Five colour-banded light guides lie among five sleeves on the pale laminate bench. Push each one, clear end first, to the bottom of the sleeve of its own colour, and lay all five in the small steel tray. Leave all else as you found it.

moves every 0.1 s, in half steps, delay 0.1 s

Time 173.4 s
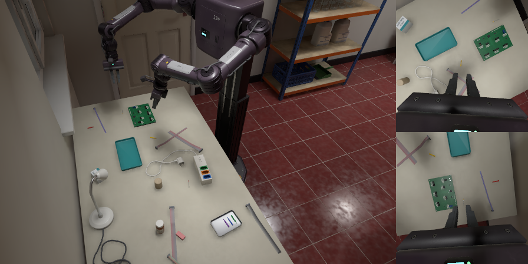C544 R389731590506598480404500472018e435637654 L451730537475597505519500598020e520649482

hold
hold
hold
R504500500 L503500501
R503508503e498514494 L503508503e495510504
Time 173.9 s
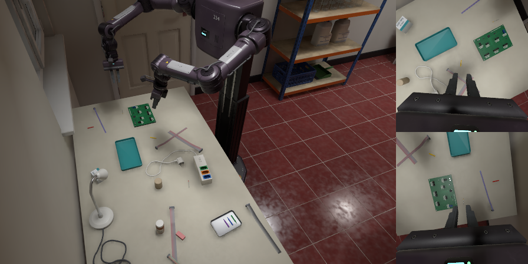C544 R390731590506598480404500472018e435637654 L451731537475597505519500598020e520649482

R501520504e498526494 L503520503e497522503
R503532501e498538494 L502532499e499534503
R504540499e497544493 L501542497e499540503
R504546499e497548493 L504548499e499544503
R504544499e497546493 L504544500e497542503
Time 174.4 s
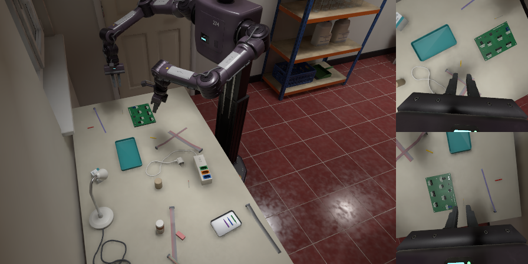C544 R389740590506598480404500472018e435644654 L451739537475597505519500598020e520656482

R504540500e498544494 L504540500e497540503
R504536500e498544494 L503536501e497540503
R504538500e498544494 L503538501e497540503
R502534499e498542494 L502536499e497538503
R502534499e497542493 L504536499e499538503
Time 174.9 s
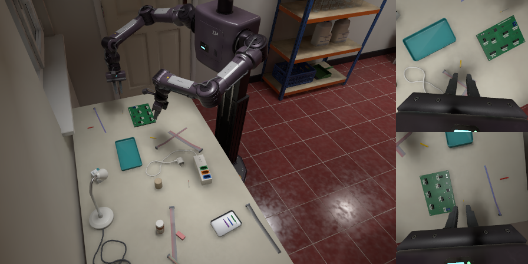C544 R390752590506598480404500472018e435656654 L451751538475597505519500598020e520667482

R504532499e498538494 L504532499e498534501
R504532500e498540494 L504532499e496536501
R503536501e498544494 L502538499e497540503
R503538501e498544494 L503538501e497540503
R502536499e498542494 L503536501e497538503
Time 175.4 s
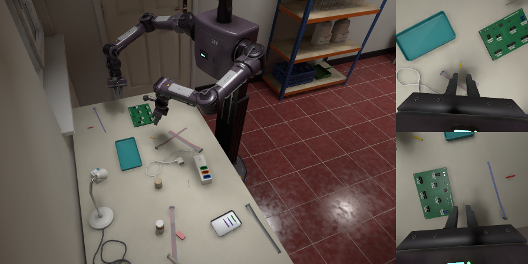C544 R390762590506598480404500472018e435666654 L451762537475597505519500598020e520678482

R504534499e498540494 L503534501e497538503
R504534500e498540494 L504536499e497538503
R503532501e499540496 L504534499e498536501
R503526501e499538496 L502526499e496534501
R504514499e497528497 L503514501e496524501
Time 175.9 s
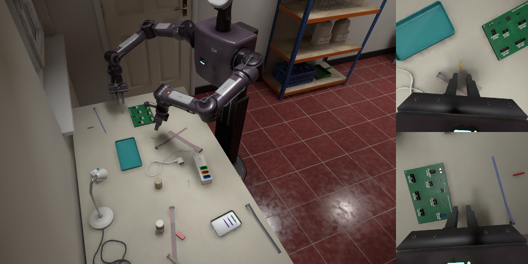C544 R390772590506598480404500472018e435677654 L451772537475597505519500598020e520688482

hold
R503498501
hold
hold
hold
R502512499 L496510500
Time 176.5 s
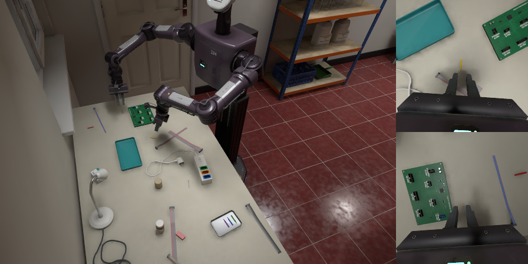C544 R390773590506598480404500472018e435680654 L451773538475597505519500598020e520691482

R502524499 L489524500
R501538497500502500500 L481536501
R499548498 L477546500
R499554498 L479552502
R501552497 L484550502
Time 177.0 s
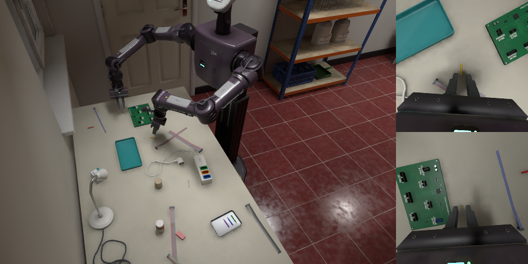C544 R389781590506598480404500473018e434683651 L447781537475597505519500598020e518694486

R502538499 L491540499
R502522499 L500526500
R504516500 L504518500
R504512500 L502512499
L502506499
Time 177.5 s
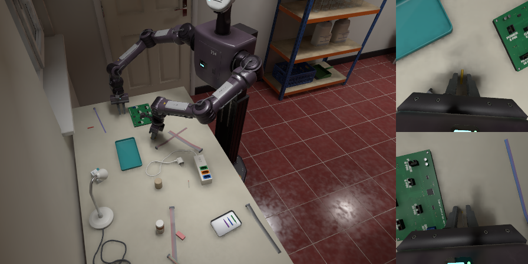C544 R389792590506598480404500473018e434688648 L444791538475597505519500598020e517698490

R502502499 L503500501500502500500
hold
R502502499500500500481 L502500499500500500480
hold
hold
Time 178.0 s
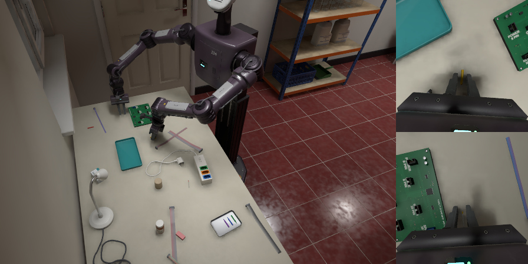C544 R389792590506598480404500473019e434689647 L444792538475597505520500598020e517698490

hold
hold
hold
hold
hold
R502478499500504500500 L503488501503498501500
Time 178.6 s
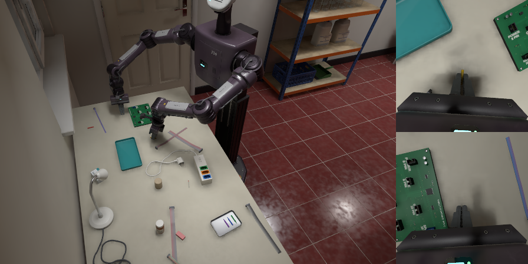C544 R389792590506598480404500473002e434689647 L444792538475597505520500598005e517698490

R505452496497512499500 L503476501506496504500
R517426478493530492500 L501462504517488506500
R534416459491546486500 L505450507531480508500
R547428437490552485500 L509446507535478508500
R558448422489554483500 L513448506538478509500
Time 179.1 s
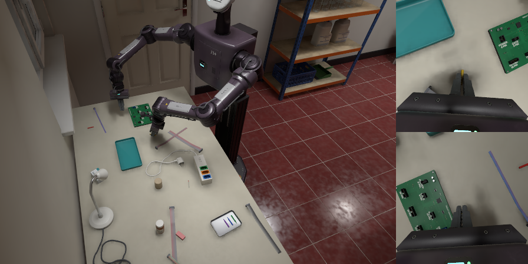C544 R392778585506597474400505495002e435683653 L444784539470594515511488599005e523698484

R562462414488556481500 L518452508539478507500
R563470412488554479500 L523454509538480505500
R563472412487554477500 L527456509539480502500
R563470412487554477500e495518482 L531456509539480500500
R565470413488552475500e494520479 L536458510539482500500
